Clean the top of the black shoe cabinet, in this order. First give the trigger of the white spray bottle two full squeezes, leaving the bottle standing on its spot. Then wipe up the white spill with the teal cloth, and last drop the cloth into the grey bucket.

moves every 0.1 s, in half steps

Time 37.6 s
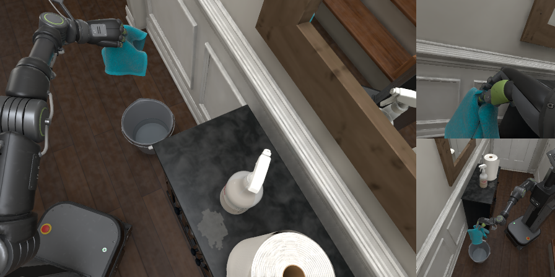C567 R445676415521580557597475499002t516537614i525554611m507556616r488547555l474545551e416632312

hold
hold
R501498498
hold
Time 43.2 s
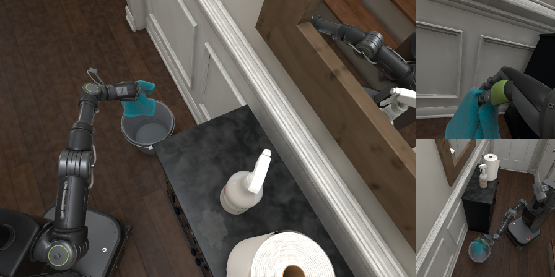C567 R445757415521580557597475499002t516537614i525554611m507556616r488547555l474545551e416711312

R500550500e502552501
R498548499e500548500
R501544498e500546500
R499542497e500546500
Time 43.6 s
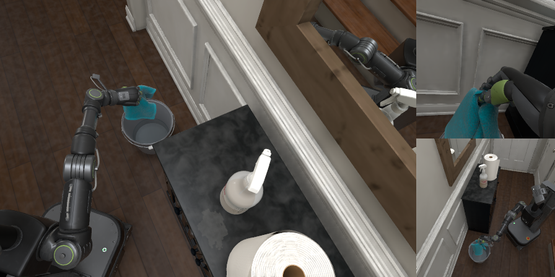C567 R445765415521580557597475499002t516537614i525554611m507556616r488547555l474545551e416721312

R498542499e500548500
R498538499e500546500
R500530500e500540500
R500524500e500530500
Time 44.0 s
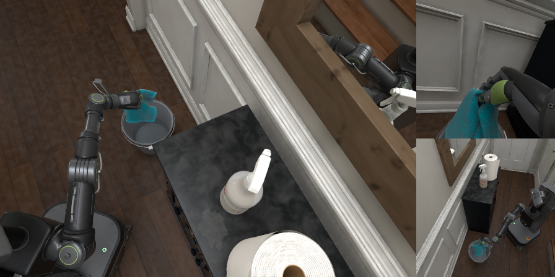C567 R445774415521580556597475499002t516537614i525554611m507556616r488547555l474545551e416730312

R500516500e502520501
R498510499
hold
hold
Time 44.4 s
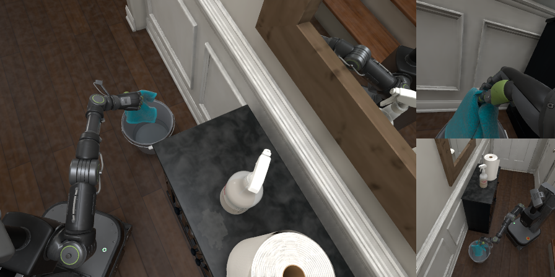C567 R445775415521580557597475499002t516537614i525554611m507556616r488547555l474545551e416732312

hold
hold
hold
hold
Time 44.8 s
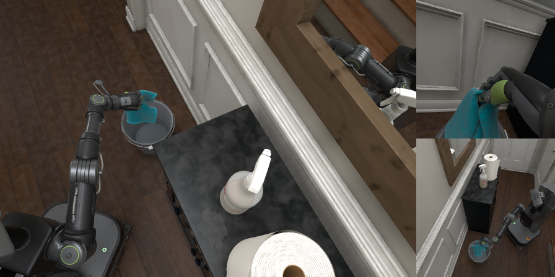C567 R445775415521580557597475499002t516537614i525554611m507556616r488547555l474545551e416732312

R499500497
R499508497e500512500
R500522500e500528500
R500540500e500544500
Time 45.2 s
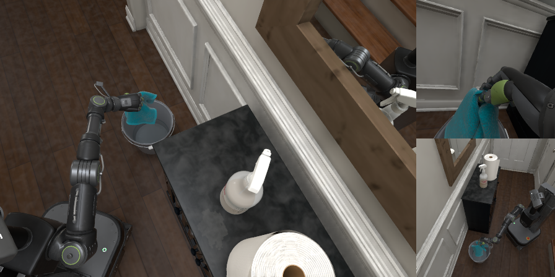C567 R445778415521580556597475499002t516537614i525554611m507556616r488547555l474545551e416734312

R500550500e499550502
R498562499e499558502
R498562499e499558502
R498552499e502554501
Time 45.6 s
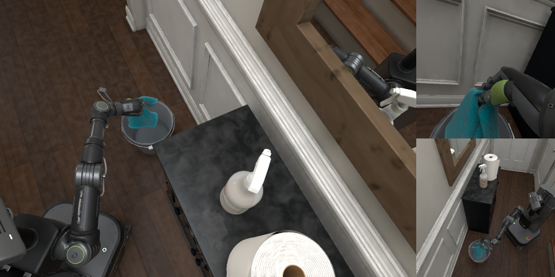C567 R445789415521580556597476499002t516537614i525554611m507556616r488547555l474545551e416745312

R500546500e500550500
R500546500e500548500
R498544499e500546500
R499542497e500546500
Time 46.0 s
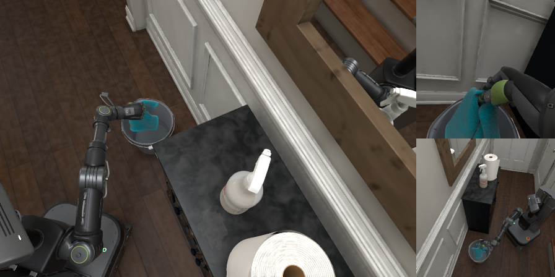C567 R445800415521580557597475499002t516537614i525554611m507556616r488547555l474545551e416754312

R501542498e500548500
R500540500e500548500
R498530499e501538498
Re500518500
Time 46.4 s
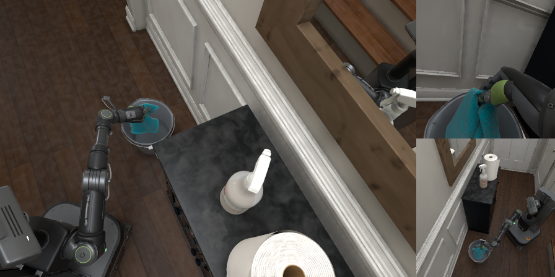C567 R445807415521580557597475499002t516537614i525554611m507556616r488547555l474545551e416763312

hold
hold
hold
hold
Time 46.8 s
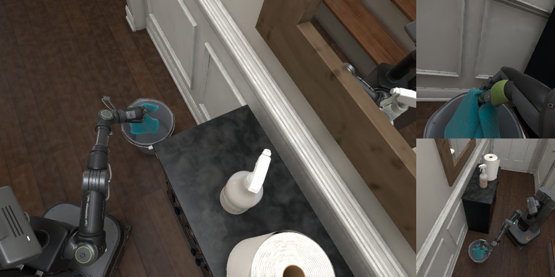C567 R445807415521580557597475499002t516537614i525554611m507556616r488547555l474545551e416763312

hold
hold
hold
hold
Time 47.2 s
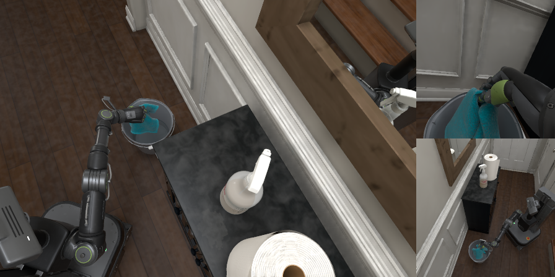C567 R445807415521580557597475499002t516537614i525554611m507556616r488547555l474545551e416763312

hold
R500498500
Rt508545473
Rt506538480i497488495m497481490r499500501
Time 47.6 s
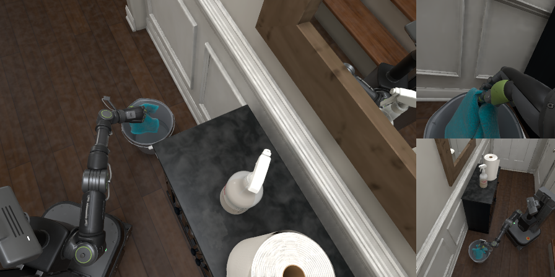C567 R445807415521580557597475499002t516537614i525554611m507556616r488547555l474545551e416763312

Rt502510497i501513503m500507501r500499503l501499503
Rt500473501i502535502m500538500r500499507l500499503
Rt500460499i502543499m499542499r500499505l500499505
Rt500454498i499536496m499538496
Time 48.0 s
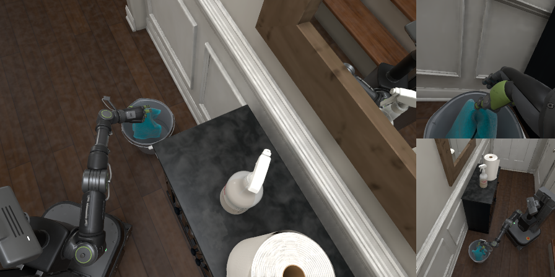C567 R445807415521580557597475499060t516513615i527586613m507590617r488546561l474544555e416763312

Rt500475498r500500503l500500504
Rt500492499i499509497m500508498l500500502
Rm500502500
hold
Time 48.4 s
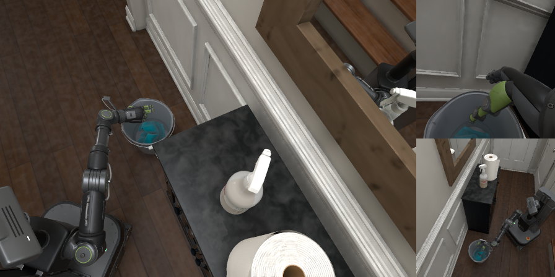C567 R445807415521580557597475499084t516497613i526600609m507603614r488546563l474544558e416763312

Rt500501500m500499500
hold
hold
hold
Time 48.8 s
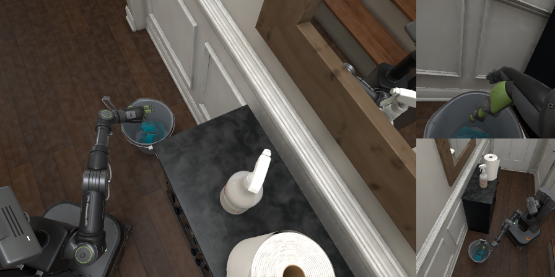C567 R445807415521580557597475499084t516498613i526600609m507602614r488546564l474544558e416763312

R498496499
R499484497
R498466495
R498442490
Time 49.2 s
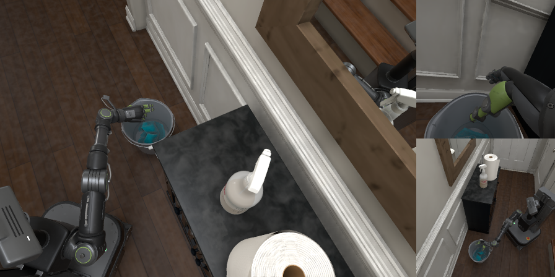C567 R445803414521580557597475499084t516498613i526600609m507602614r488546564l474544558e416761311

R498424487
R498416487
R498418487
R497432489
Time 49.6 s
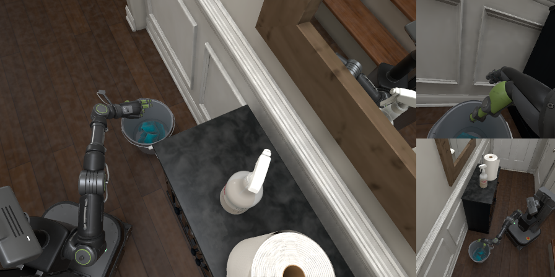C567 R445790412521580557597475499084t516498613i526600609m507602614r488546564l474544558e416753308

R498444492
R498464495
R499480497
hold
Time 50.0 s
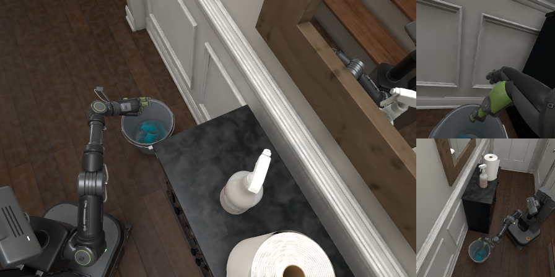C567 R445782411521580556597476499084t516498613i526600609m507602614r488546564l474544558e417750307

hold
hold
hold
hold
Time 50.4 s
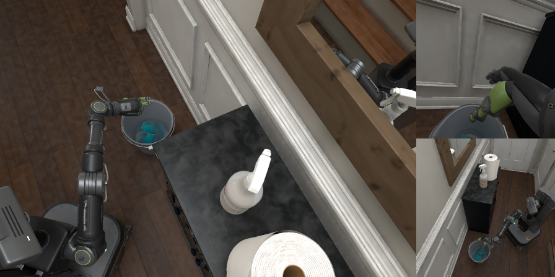C567 R445782411521580557597475499084t516498613i526600609m507602614r488546564l474544558e417751307

hold
hold
hold
hold
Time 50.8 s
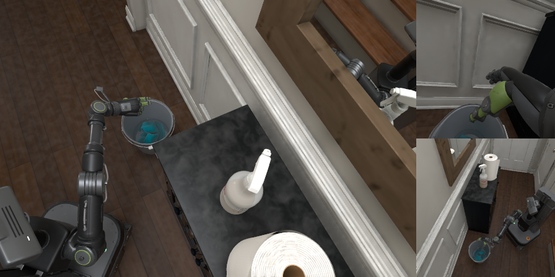C567 R445782411521580557597475499084t516498613i526600609m507602614r488546564l474544558e417751307

hold
hold
hold
hold
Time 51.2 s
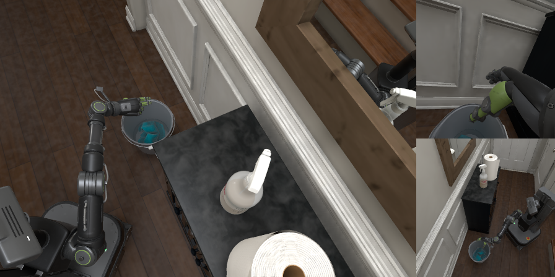C567 R445782411521580557597475499084t516498613i526600609m507602614r488546564l474544558e417751307

hold
hold
hold
hold
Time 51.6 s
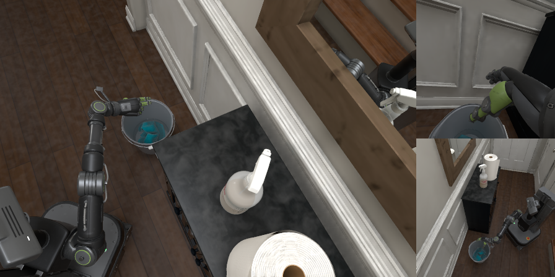C567 R445782411521580557597475499084t516498613i526600609m507602614r488546564l474544558e417751307

done
